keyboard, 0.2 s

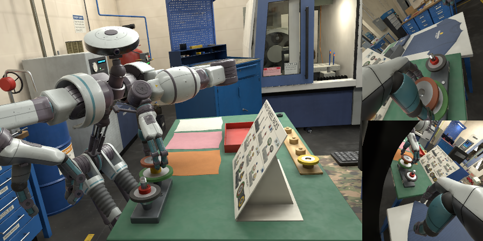R -327 320 581, 0 100 -1, 80 1 60, 58, tips 21 18 154, 30 97 155, 6 97 155. L -147 415 979, 0 100 0, -45 0 89, 91, tips 21 1 154, 30 -110 154, 6 -110 155. Base. Camera 546, -3 28 96, 99 11 0

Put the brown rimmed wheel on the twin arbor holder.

L> f5 x15
